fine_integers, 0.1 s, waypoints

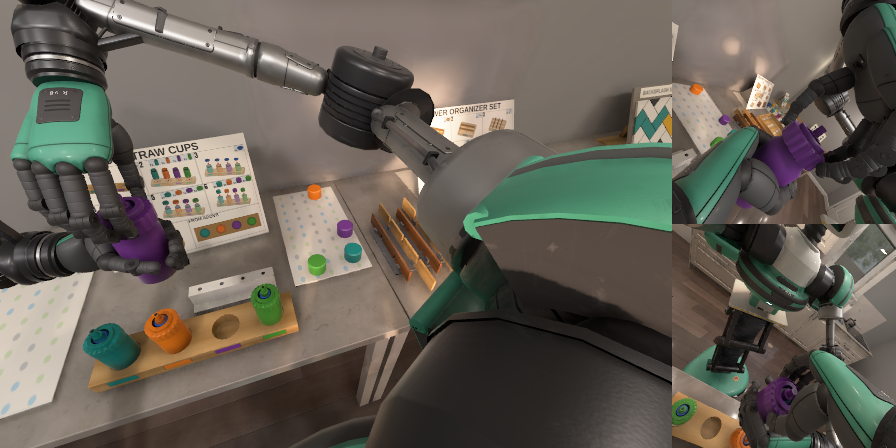R 414 -58 396, -1 3 -100, -87 49 3, 50, tips 15 15 124, 21 79 125, 4 81 125, -12 76 122, -28 76 109. L 384 -63 335, -94 -33 -4, -33 94 3, 12, tips 15 -27 122, 21 -59 124, 5 -48 122, -12 -55 120, -28 -69 108. Base. Head -44 42. Camera 67 -58 611, 52 -52 -68, -70 -72 1
41385,-5765,39575,-15805,27091,525,5043,1539,1453,12431,2097,7875,12521,358,8118,12547,-1222,7566,12159,-2770,7621,10886,38418,-6308,33503,2908,-15924,2349,1185,1547,-2704,12200,2130,-5930,12374,508,-4847,12200,-1200,-5465,11997,-2752,-6949,10847,0,0,0,-7731,7412

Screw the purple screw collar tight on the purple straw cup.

41296,-5816,39653,-15026,27522,524,3654,1538,2005,12431,2093,7582,12520,373,7564,12427,-1211,7574,12142,-2767,7579,10885,38486,-6366,33466,2946,-15960,2345,0,1728,-5315,11480,2068,-4721,12003,444,-4580,12112,-1171,-5180,11904,-2680,-6802,10840,-44,-8,-1,-7561,7412
